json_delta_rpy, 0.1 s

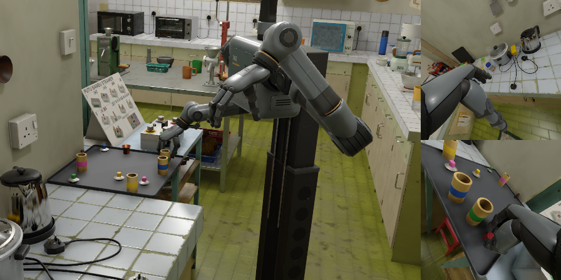R 268 -373 29, 1 0 -100, 100 -9 1, 14, tips 17 30 123, 25 59 124, 6 61 124, -13 40 66. L 381 471 458, 0 0 -100, -100 0 0, 96, tips 17 13 122, 29 -106 123, 6 -107 125, -18 -107 121. Base. Camera 879 1476 791, -38 -87 -33, -92 38 5

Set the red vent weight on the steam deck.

{"right": {"position": {"x": -0.3, "y": -6.1, "z": 12.9}, "rotation": {"roll": 0.0, "pitch": 0.0, "yaw": 0.7}, "grip": 0.00, "index": {"index_x": 0.0, "index_y": -0.9, "index_z": 0.3}, "ring": {"ring_x": 0.0, "ring_y": 0.0, "ring_z": -1.3}}}
